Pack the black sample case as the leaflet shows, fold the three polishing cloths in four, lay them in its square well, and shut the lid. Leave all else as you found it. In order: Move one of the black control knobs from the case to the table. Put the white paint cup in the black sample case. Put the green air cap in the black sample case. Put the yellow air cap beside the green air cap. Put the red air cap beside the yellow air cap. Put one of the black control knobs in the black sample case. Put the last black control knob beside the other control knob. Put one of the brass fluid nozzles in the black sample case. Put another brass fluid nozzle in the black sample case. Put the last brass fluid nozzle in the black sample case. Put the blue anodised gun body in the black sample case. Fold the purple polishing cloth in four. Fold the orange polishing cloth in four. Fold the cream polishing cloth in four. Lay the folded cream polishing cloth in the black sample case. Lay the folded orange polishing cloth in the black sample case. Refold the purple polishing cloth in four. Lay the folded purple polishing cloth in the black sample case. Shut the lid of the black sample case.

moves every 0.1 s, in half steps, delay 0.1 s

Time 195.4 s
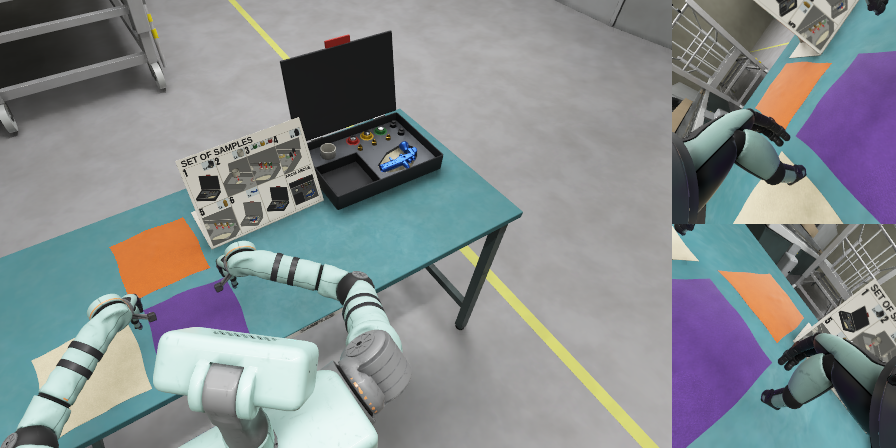C548 R423769439500600499436501577040t513513605i517565605m504566605e509731403 L369769408500600499532499405039t513486604i518435605m504433605e360727315

R465536522503506501500t500501500i500498500 L499536547503498501500t500498500i500502500m500501500
R473540521503504501500t500503500i500498500m500499500 L497540541503498501500t499504501i500498501m500501501
R480544521t500510498i500493499m500496499 L494548534m500501500
R485548520t500501500i500499500m500500501 L492550526i500499500
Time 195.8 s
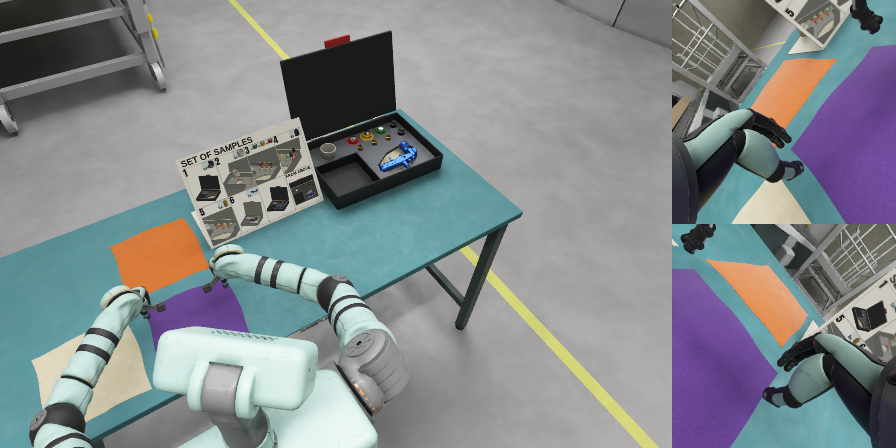C548 R414780446501600500441501580034t513516604i517562605m504564605e498732401 L368779420500600499534499406030t513481604i518439605m504437605e368728325

R492536513t500507499i500495500m500497500 L492538515
R498520507t500496501i500503501m500499501 L496522508
R500506500m500499500 L498506501
L501498497
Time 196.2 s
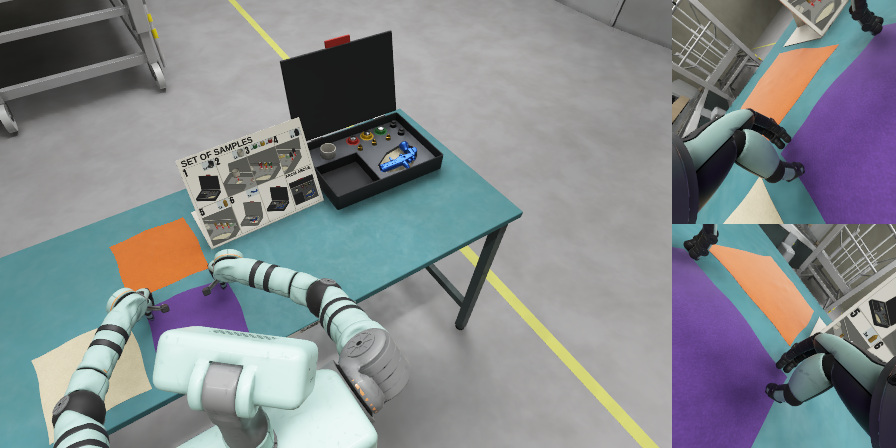C548 R412788449500600500441500581025t513522604i517558605m504562605e492732399 L366788425500600500534500406031t513482605i518438605m504438605e375728330

R501496497
L501496497
hold
R502498499 L501498497
R501500497 L501502497
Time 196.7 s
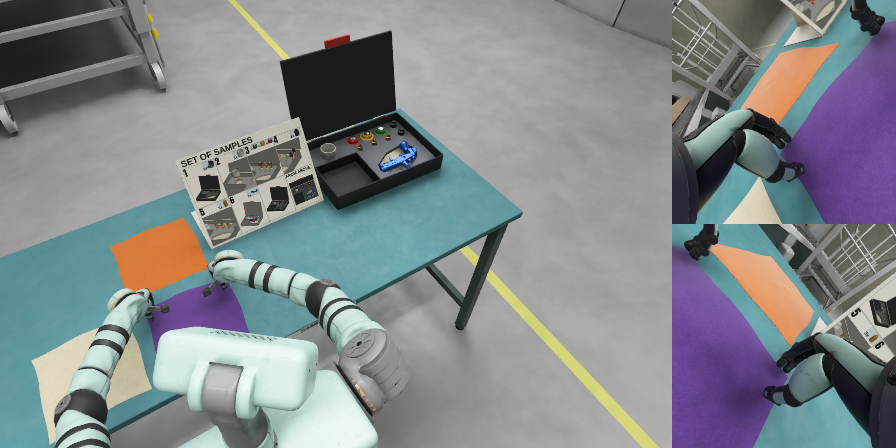C548 R411789449500600500441500581031t513518605i517561606m504562605e492732398 L366789425500600500534500406032t513482605i518438605m504438605e376728330

R501500497 L501502497
L501500497
R501498497 L501500496
R501500497 L501500496
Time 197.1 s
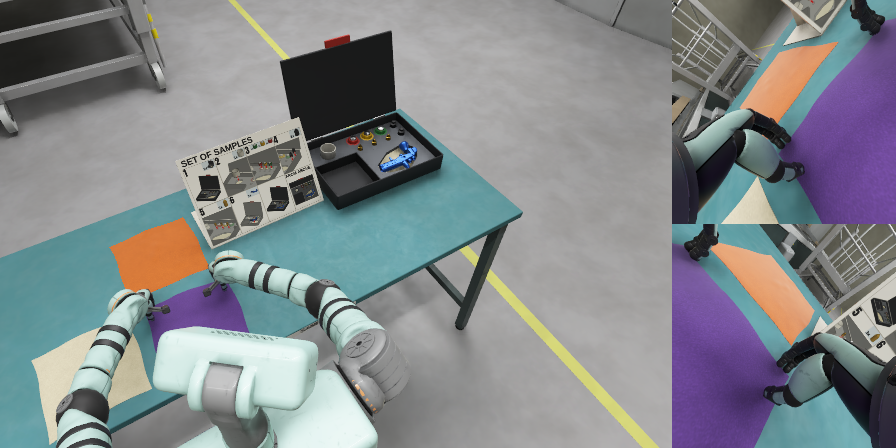C548 R412789450500600500441500581031t513518605i517561606m504562605e492732398 L366790425500600500534500406032t513482605i518438605m504438605e376728331

R501500497
R501500497 L503498497
R501500497 L503500497
R501502497t500501500i500499500m500498500 L501502496t500499500i500502500m500502500
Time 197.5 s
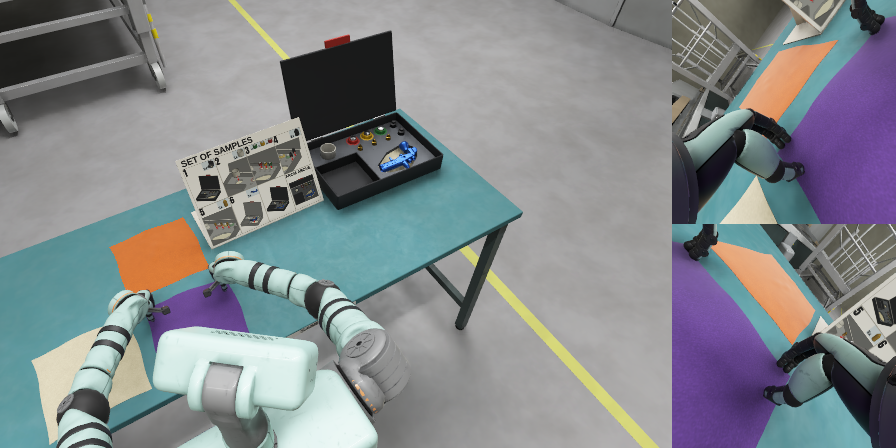C548 R411790450500600500441500581031t513518605i517561606m504562605e491733398 L366790425500600500534500406032t513482605i518438605m504438605e377729331

R501502497t500505499i500496499 L501504496t501493499i500504500m500501500
Rt500501500i500499500 Lt501487497i500508498m500503499
Rt500504500i500497500 Lt501482496i500510498m500505499
R502502499t500507499i500495499m500498499 Lt501490497i500506498m500504499
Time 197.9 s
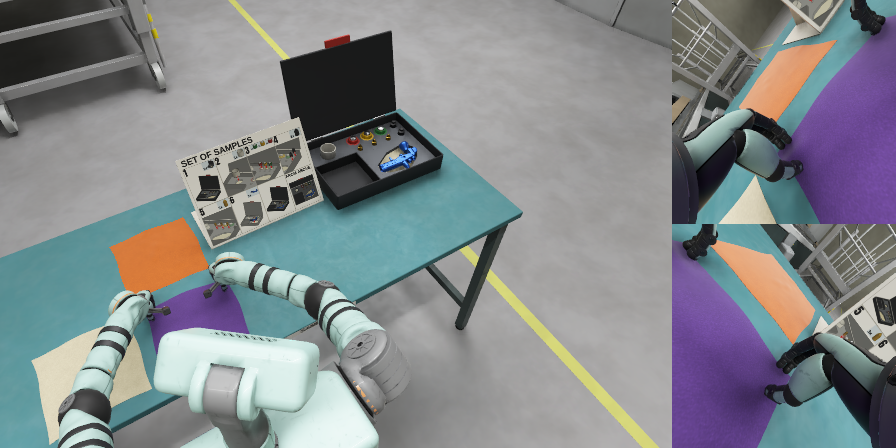C548 R412790449500600501441499581027t513520604i517559605m504560605e491733398 L366791425500600500534500406023t513477604i518442605m504440605e377729331

Lt500498500i500502500m500502500
Rt500506499i500496499m500497500 Lt500503501
Rt500505499i500497500 L501502496t499505502i500498501
R501500497t501506499i500496500m500497500 Lt499509503i500497502m500500502
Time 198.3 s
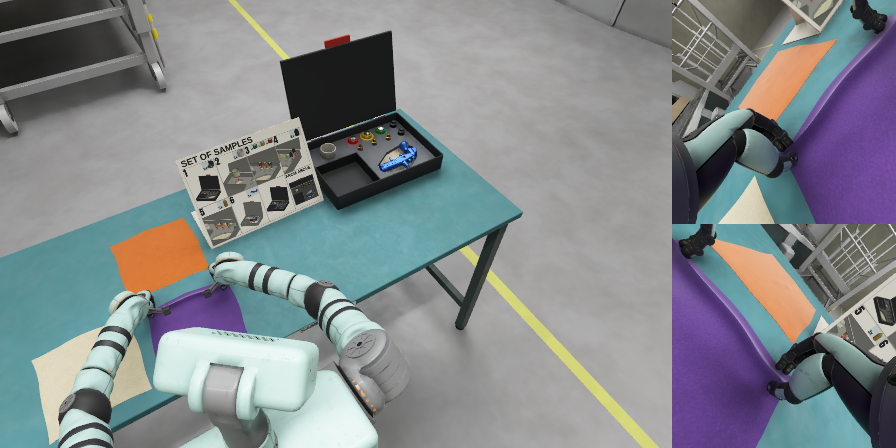C548 R411791449500600500441500581019t513525604i518555604m504558604e491733398 L366791425500600500534501406009t514468602i518447603m504444604e377729331

Rt501512496i500492498m500495499 Lt500503501i500497501m500498501
R501502497t501509497 Lt500497499i500502500m500501500
Rt500503499i500496499 Lt500494498i500504499
Rt499497502i500500501m500500501 Lt500497500i500502500
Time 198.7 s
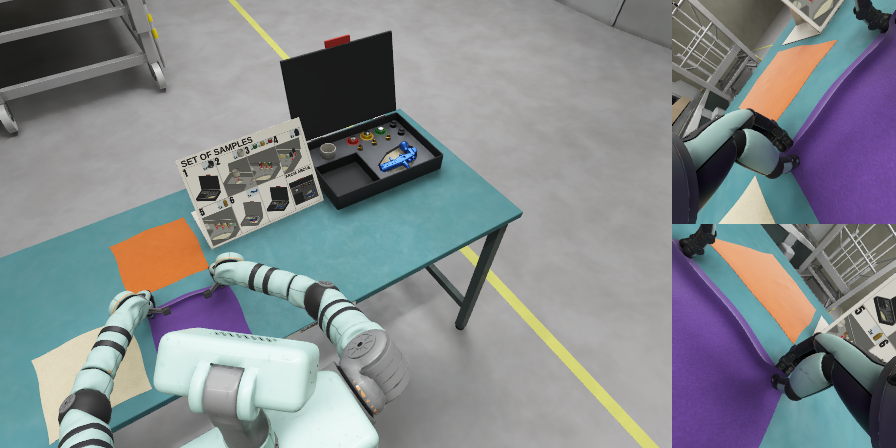C548 R412791449500600501441500581004t514535601i518549603m504553604e491733398 L366791425500600501534501406014t513472603i518446604m504444605e377729331

R501502497t499495502i500502501 L501502496t500501501i500500501
L501502496t500503501i500498501m500499501
Rt500496501 Lt500503501
R502502499t500497501i500502501 Lt500501500i500499500m500500501
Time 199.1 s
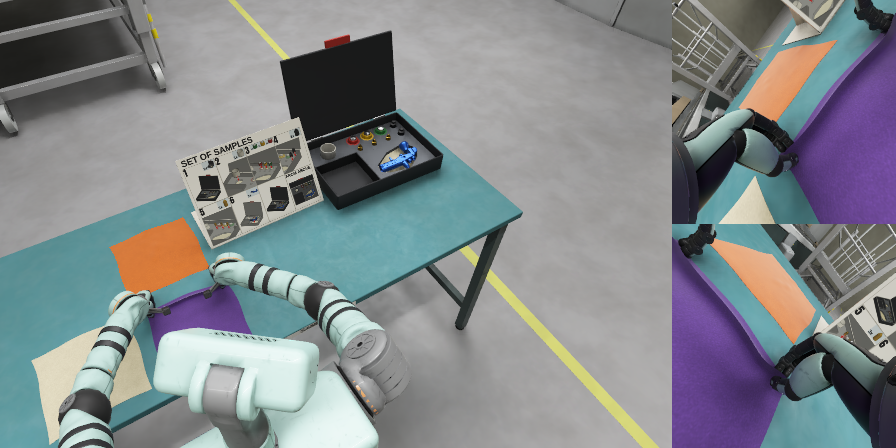C548 R412791449500600501441499581005t513532603i518548604m504552604e491733398 L366791425500600501534501406010t513469603i518448604m504445604e377729331

Rt500496501i500503501m500501501 Lt500497500i500501500m500501500
Rt500496502i500503502m500500502 Lt500495499i499503500m500502500
Rt500499501i500502501m500501501 L501504496t501490497i499507498m500504499
Rt501507498i500497499m500499500 Lt501487495i499509497m500505499
Rt501512496i500493498m500497499 L499504496t501491496
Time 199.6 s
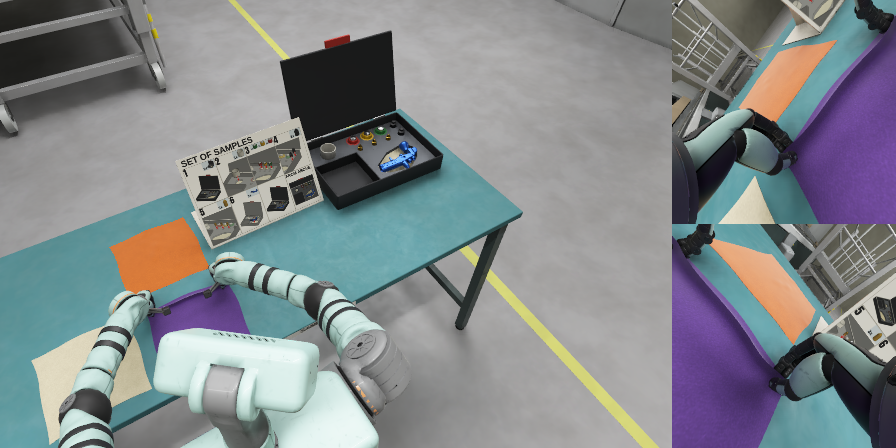C548 R411791449500600501441499580008t513530603i518549604m504551605e491733398 L366791425500600501534501406006t513466603i518450604m504446604e377729331

Rt500508498i500496499m500498500 L499504498t501493498i500505499
Rt500503500i500499500 Lt500496499i500503499
R501502497t500504499i500498499 Lt501494498i500504499
Rt500507497i499495498m500498499 Lt501491497i500507498m500502500
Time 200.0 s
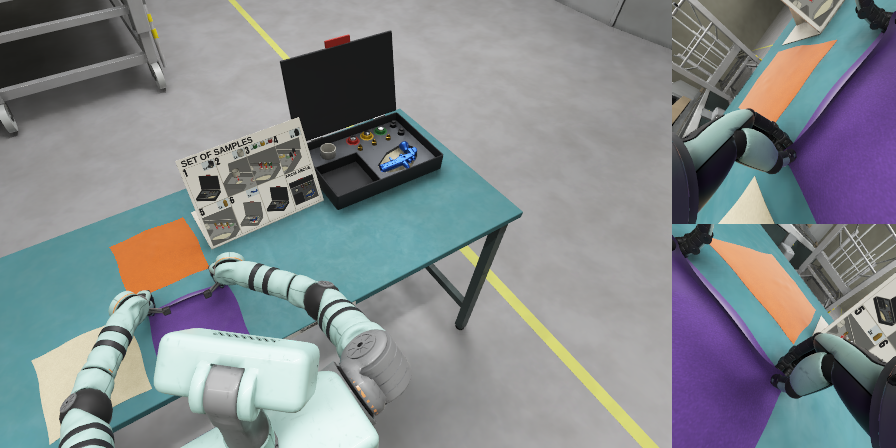C548 R412791449500600501441499581001t514535603i518547604m504550604e491733398 L366791425500600501534501406000t514464602i517452604m504450604e377728332

Rt501509497i499494498m500497499 Lt501490496
Rt501512495i499491497m500496499 L501506496t501489495i499508497m500502499
Lt501488495i499509497m500502499
Rt501512495m500497499
Ri500490496 L501504496
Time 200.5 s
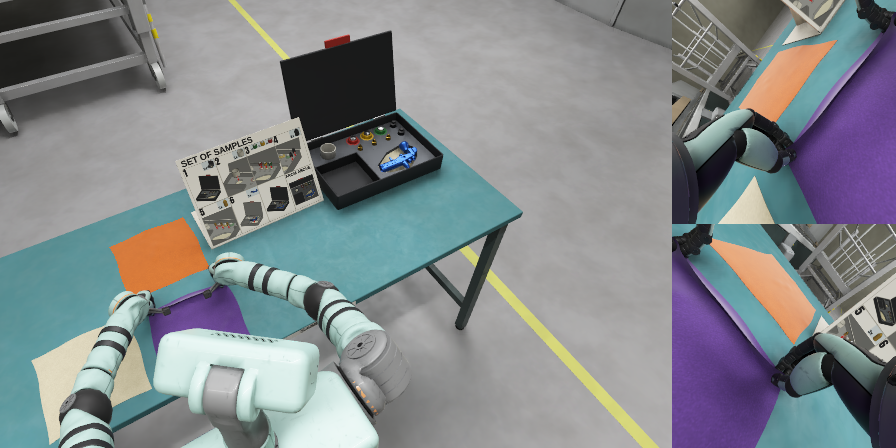C548 R411791449500600501441499581000t513536603i517547604m504547604e491733398 L366791425500600501534501406000t514463602i518452604m504453603e377729331

R502504499t501513494
hold
Lm500501500
hold
Lt501487495
Li499510497
hold
R503498497 L501500496t501487494m500502499
R503492495500502500500 L500494494500500500500i500511496
R504480492503502501500 L501482491503500501500t502486494
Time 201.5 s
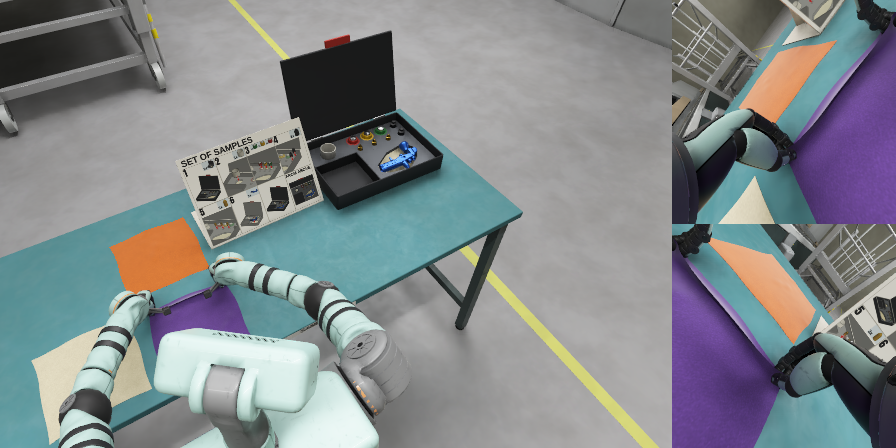C548 R412791449500600501441499581000t514536603i518547604m504547603e491733398 L366791425500600501534501406000t513463603i517452605m504453603e377729331

R507466489505500503500 L504470488505500503500
R510462484508500504500 L509464482508500504500m500502500
R511466482508500504500 L510464480508500504500
R510468480508500504500 L510468480508500504500
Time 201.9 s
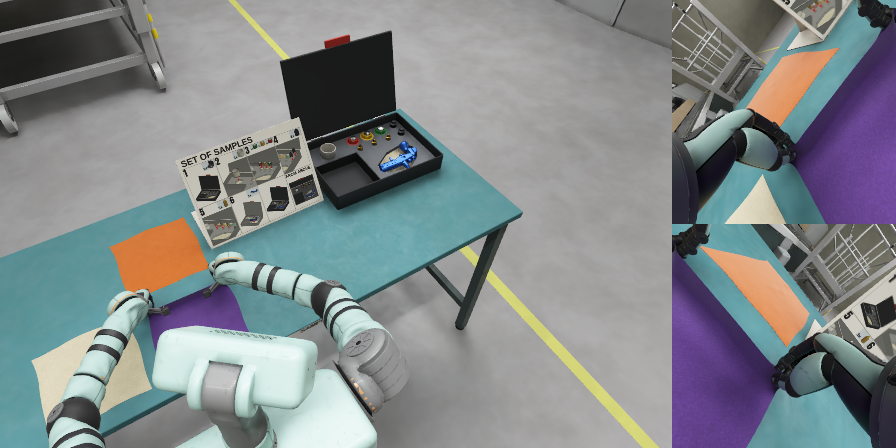C548 R413785448498600504441495581000t514536602i518547604m504546603e496734399 L367786423498600504534505406000t514463603i518452605m504454603e372730326

R510472480510500505500 L510472480510500505500m500502499
R510472480510500505500 L511474477510500505500i499512495
R511472477510500505500 L511472477510500505500
R515474474510498505500 L513474475510500505500
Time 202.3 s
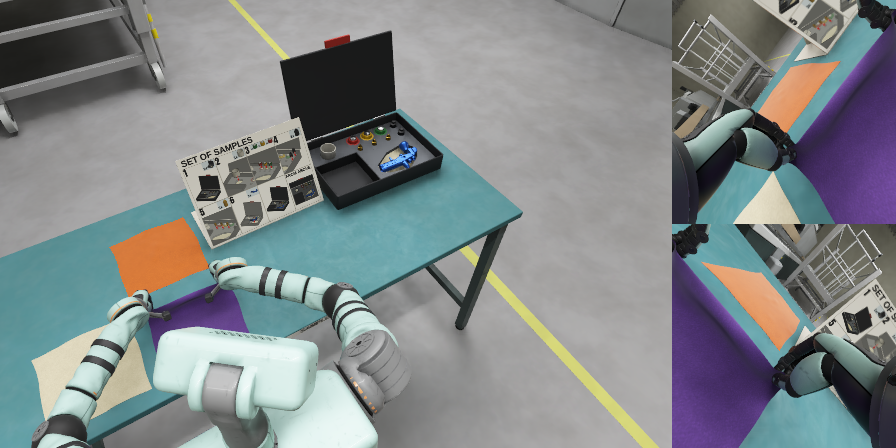C548 R415779444494599511442487580000t513537602i518547604m504546603e503737399 L369779419494599511534513407000t514463603i518452605m504455603e367733319

R516480473510498505500 L514478472510500505500
R516484472510500505500 L515482470510500505500
R515486470510500505500t502512495 L517486469510500505500
R517486469510500505500 L515488470510500505500
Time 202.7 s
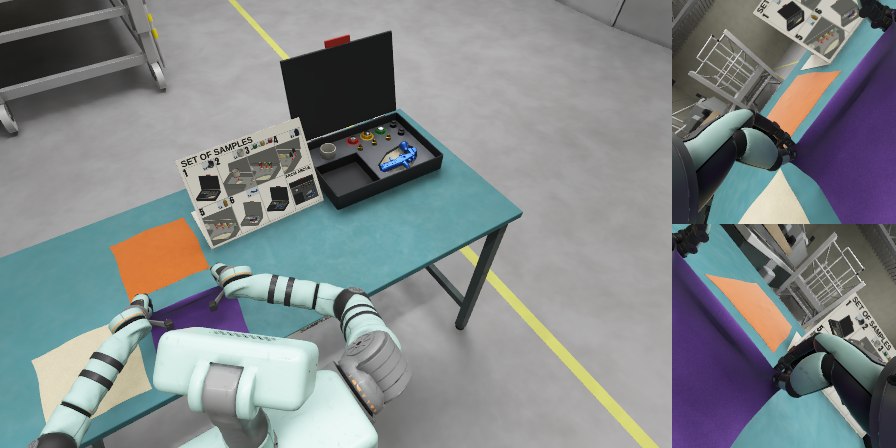C548 R417775439490598518442479579000t513537602i518547604m504546603e509740397 L371775415490598518533521408000t514463603i519452605m504455603e364736312

R515488470510500505500e523512492 L515488470510500505500e493512473
R511490477508500504500e515506495 L511490477508500504500
R508494485505500503500e509504495 L508494487505500503500
hold
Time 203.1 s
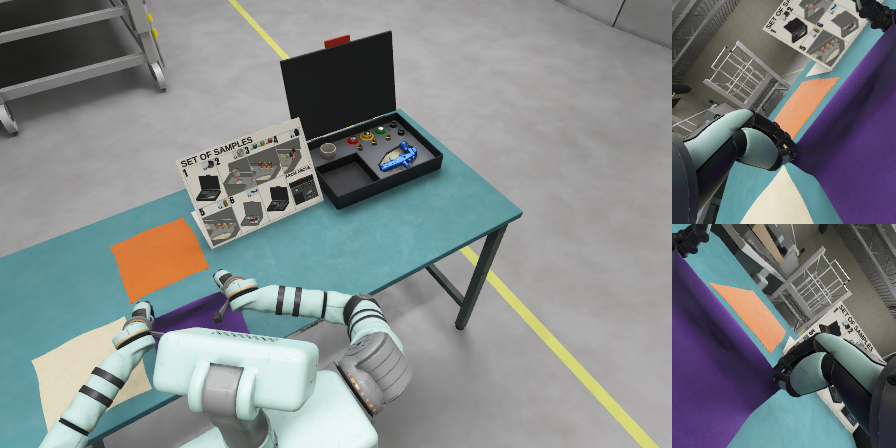C548 R420772433486596526443471577000t513537602i518547604m504546603e515743395 L375773409486596526532529410000t514463603i519452605m504455603e363739305

R501498497 L501498497
hold
hold
Rt502512495
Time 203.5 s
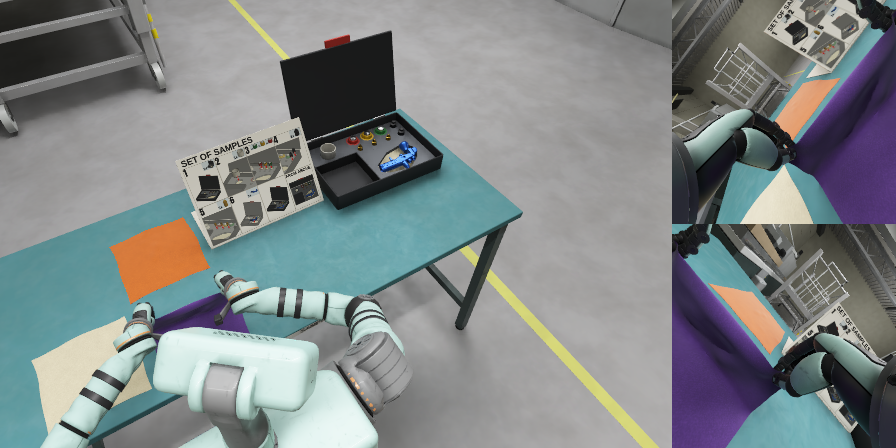C548 R421772432486595527443469576000t513537602i518547604m504546603e515743395 L375772408486595527532531410000t514463603i519452605m504455603e363740305

hold
R503498497 L503498495
R504500494 L504500492
R508502487 L506504487
R511506477 L512506479
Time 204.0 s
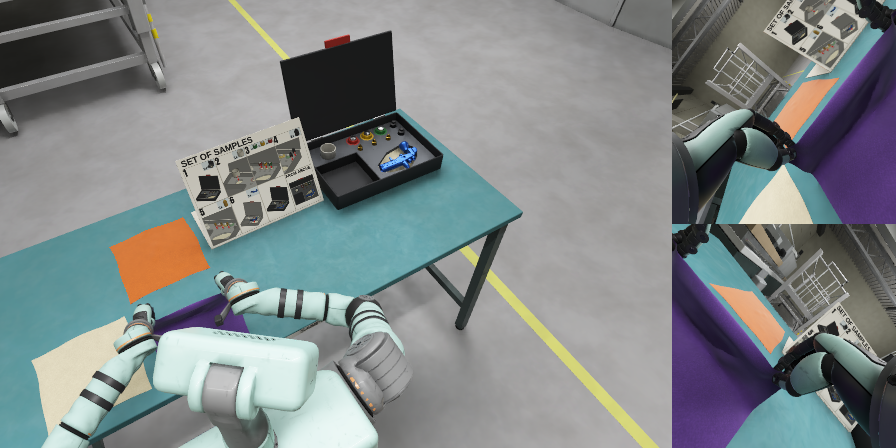C548 R421772432486595527443469576000t513537602i518547604m504546603e515743395 L376773407486595527532531410000t514463603i519452605m504455603e363740304

R515508474 L515508474501500502500
R514508472 L512508473
R514508472 L513508475
R515510474 L515510474
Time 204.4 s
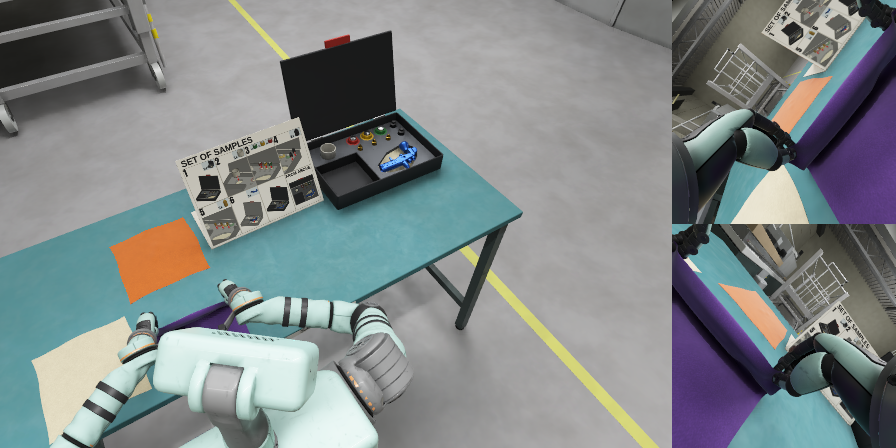C548 R424775426485595527443469576000t513537602i518547604m504546603e518746392 L378775401485595528532531411000t514463603i519452605m504455603e364743300

R513512475 L513512475
R513514475 L511512477
R513514477 L512516479
R511516477e510506492 L512518479
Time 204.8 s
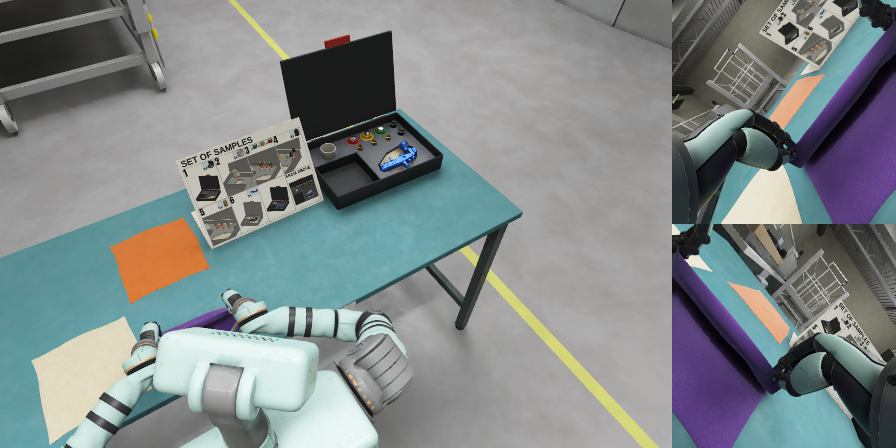C548 R427778420485595527443469576000t513537602i518547604m504546603e521749389 L381778396485595528532531410000t514463603i519452605m504455603e365746296

R510518480 L510518480497500499500
R512520479497500499500 L510518480
R511520482 L509520482497500499500e499504492
R508522487495500497500 L508522487495500497500
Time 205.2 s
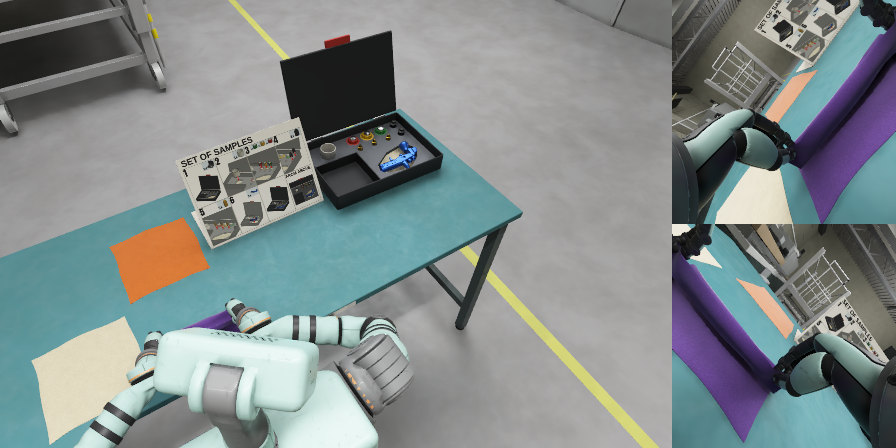C548 R429783416486595526443470577000t513537602i518547604m504546603e524751386 L384783392486595526532530410000t514463603i519452605m504455603e366748292

R505522490 L506520492
R503514495497500499500 L503512495497500499500
R501506497497500499500 L501506497497500499500t501486494
L501500497
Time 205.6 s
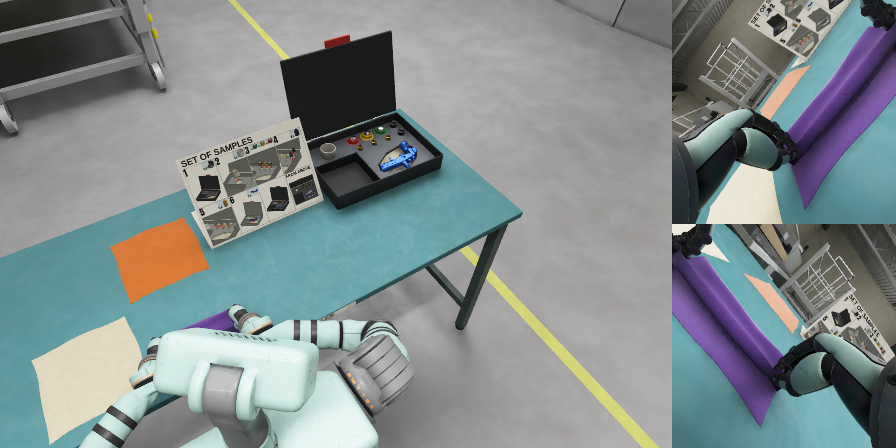C548 R430787414487596524443473577000t513537602i518547604m504546603e525753385 L384787391487596524533527409000t514463603i519452605m504455603e366749291

hold
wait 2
R503496495t502510496i499491497m500499500 L503496495t501488495i498510496m500501500
R505494490t501502499i499496499m500501501 L506494492t500496498i498505498m500499501
R510492484t500489502i500507501m500509502 L508492485t499510501i499495500m500491502
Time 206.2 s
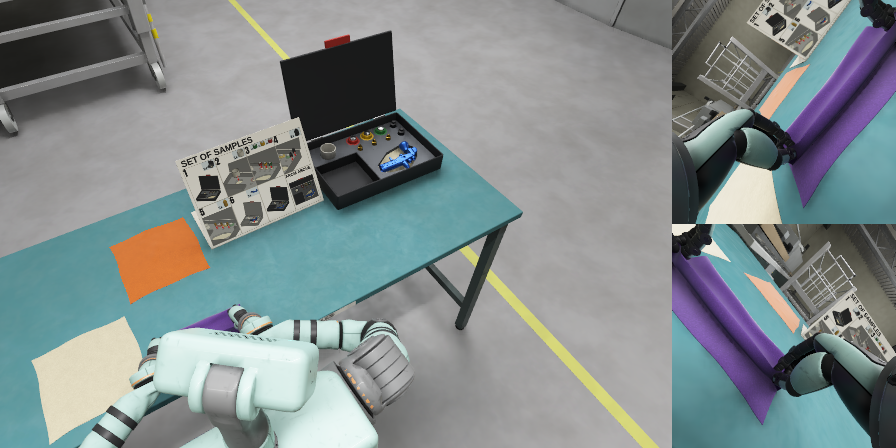C548 R430788414487596523443474578000t513537602i518547604m504546603e525753384 L384788391487596523533526409000t514462603i519452605m504455603e366749291

R511488482t500491502i500504501m500505502 L510488480t499509501i500498500m500495501
R511482482497500499500t500486502i500510501m500509501 L510482480497500499500t500515502i500492501m500492501
R510478484495500497500t500486500i500512500m500511500 L510478484495502497500t500515501i500489501m500490501
R506476487494500496500t500486500i500513500m500513500e497496505 L506476487494502496500t500515500i500486500m500486500
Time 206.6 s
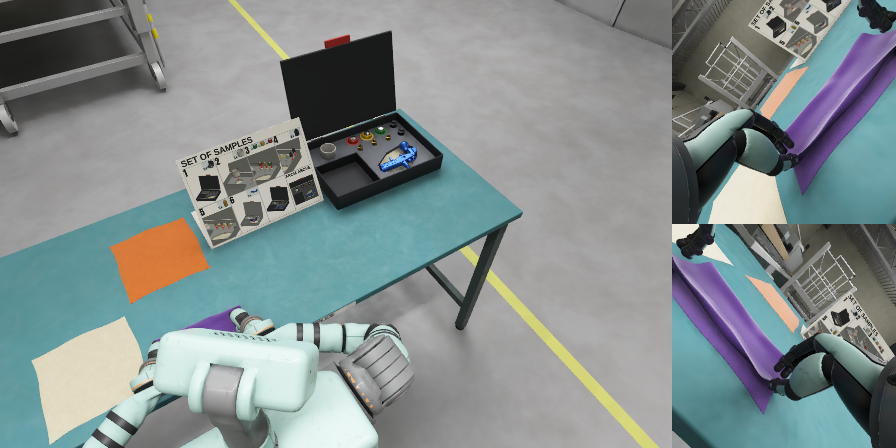C548 R432785410488597523443474578013t512527604i518553605m504553605e526754383 L386785387487597523533526409011t513472604i518448605m504448605e366750289

R504476488494500496500e496494508 L505476490492500496500m500490500
R505474490492500496500m500504500 L506474492493500498500
R504474492492500496500 L504472492495500497500
R503472497495500497500 L503472495494498496500
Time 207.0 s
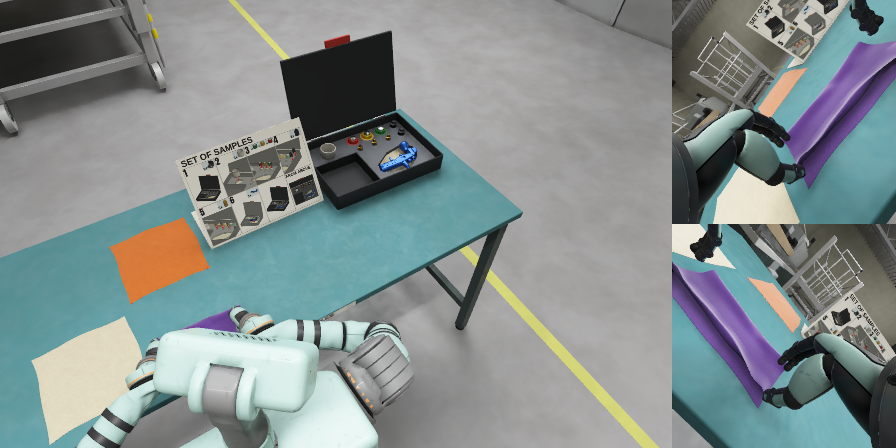C548 R434780408491598518442480579039t512514604i518565605m504566605e526753384 L388781385490598518533520408038t513486604i518435605m504435605e365748289

R501470497495500497500 L502472499492498496500
R500470500494500496500 L500470500493500498500
R500472500494500496500 L500470500493502498500e489484516
R500472500492500496500 L500472500494500496500e489484516
